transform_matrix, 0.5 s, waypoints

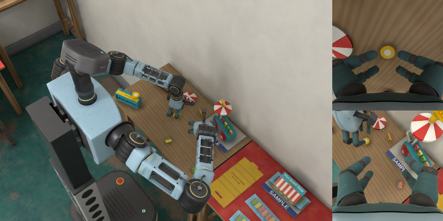R 461 -203 152, 41 50 -76, 77 -64 0, 70, tips 19 -43 131, 19 43 131, -19 43 131, -19 -43 131. L 478 -6 33, 0 0 -100, -87 -50 0, 35, tips 19 26 110, 19 -25 110, -19 -26 110, -19 25 110. Base. Camera -230 -840 1578, 35 46 -81, 78 -63 -2
right matrix: 0.487 0.770 0.413 0.461 0.587 -0.638 0.498 -0.203 0.647 0.000 -0.762 0.152; gripper: 0.070; thumb: 0.019 -0.043 0.131; index: 0.019 0.043 0.131; middle: -0.019 0.043 0.131; ring: -0.019 -0.043 0.131
left matrix: 0.501 -0.865 -0.002 0.478 -0.865 -0.501 0.001 -0.006 -0.002 0.002 -1.000 0.033; gripper: 0.035; thumb: 0.019 0.026 0.110; index: 0.019 -0.025 0.110; middle: -0.019 -0.026 0.110; ring: -0.019 0.025 0.110
base: 0.000 0.000 0.000

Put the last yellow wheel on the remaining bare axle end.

right matrix: 0.487 0.770 0.413 0.462 0.587 -0.638 0.498 -0.203 0.647 0.000 -0.763 0.152; ring: -0.019 -0.044 0.131
left matrix: 0.502 -0.865 -0.002 0.478 -0.865 -0.502 0.001 -0.008 -0.001 0.002 -1.000 -0.006; middle: -0.019 -0.025 0.110
